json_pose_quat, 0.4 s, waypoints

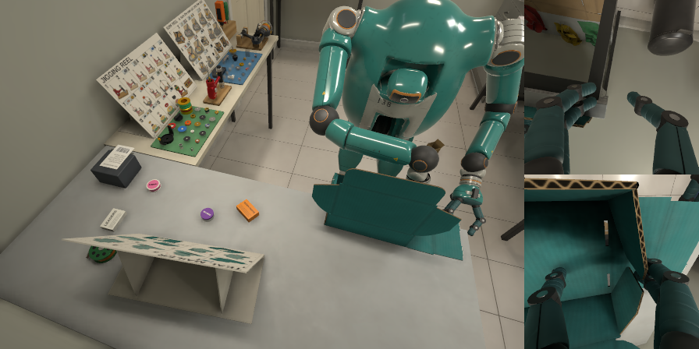R 454 100 810, 18 18 -97, -3 98 18, 99, tips 0 -75 146, 12 42 150, -12 41 150. L 385 290 743, 88 -4 -47, -2 99 -13, 43, tips 0 31 145, 12 -30 147, -12 -29 147. Base. Camera 1007 -166 1580, -60 -23 -77, -32 95 -4
{"right": {"position": [0.454, 0.100, 0.810], "rotation": [0.090, -0.006, 0.992, 0.091], "gripper": 0.099, "thumb": [0.000, -0.075, 0.146], "index": [0.012, 0.042, 0.150], "middle": [-0.012, 0.041, 0.150]}, "left": {"position": [0.385, 0.290, 0.743], "rotation": [0.515, -0.041, 0.855, -0.049], "gripper": 0.043, "thumb": [0.000, 0.031, 0.145], "index": [0.012, -0.030, 0.147], "middle": [-0.012, -0.029, 0.147]}, "base": [0.000, 0.000, 0.000]}

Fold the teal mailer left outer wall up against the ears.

{"right": {"position": [0.454, 0.098, 0.803], "rotation": [0.087, -0.004, 0.991, 0.104], "gripper": 0.090, "thumb": [0.000, -0.074, 0.146], "index": [0.012, 0.033, 0.147], "middle": [-0.012, 0.032, 0.147]}, "left": {"position": [0.387, 0.286, 0.756], "rotation": [0.514, -0.040, 0.855, -0.052], "gripper": 0.044, "middle": [-0.012, -0.030, 0.147]}}
